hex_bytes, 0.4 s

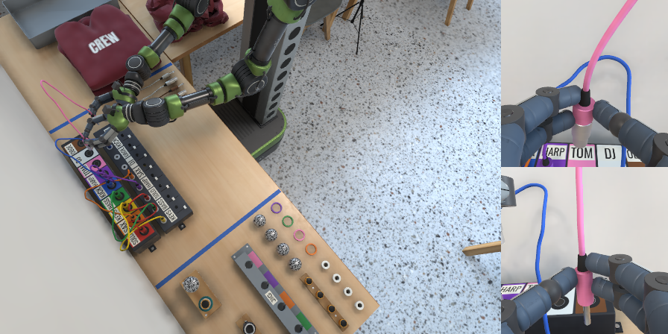R -447 1072 578, -77 4 -64, -64 -2 77, 7, tips 0 -13 144, 12 9 146, -12 12 146. L -430 1009 457, -76 19 -62, -62 5 78, 9, tips 0 14 145, 12 -10 146, -12 -14 145. Base. Camera 2020, 9 93 35, 100 -9 0

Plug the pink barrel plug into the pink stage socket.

59B7F987D7F280C7FFFFF8008008008008008008008008004FC83E9517FF8397FAFFF800800800800800800800800800800800800
